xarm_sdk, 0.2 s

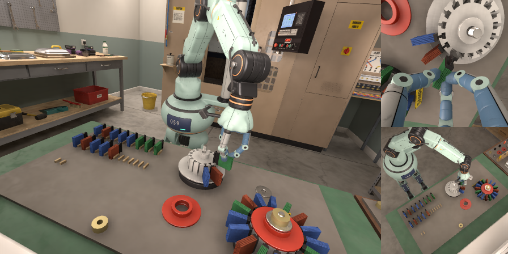R 474 323 920, 3 -2 -100, -95 31 -3, 5, tips 0 -15 146, 5 7 144, -5 7 144. Base. Camera 971 350 1208, -88 -26 -40, -33 94 11
arm.set_servo_cartesian([474.2, 323.2, 920.4, -178.1, -0.5, -108.1])
arm.set_gripper_position(31)
arm.move_thumb(0.0, -14.9, 145.8)
arm.move_index(5.1, 6.7, 144.3)
arm.move_middle(-5.0, 6.7, 143.9)
base.move(0.0, 0.0, 0.0)

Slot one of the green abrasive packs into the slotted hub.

arm.set_servo_cartesian([474.1, 323.1, 914.0, -177.7, -0.9, -108.1])
arm.set_gripper_position(181)
arm.move_thumb(0.0, 14.7, 126.9)
arm.move_index(-23.7, -13.6, 115.4)
arm.move_middle(23.0, -13.7, 115.9)
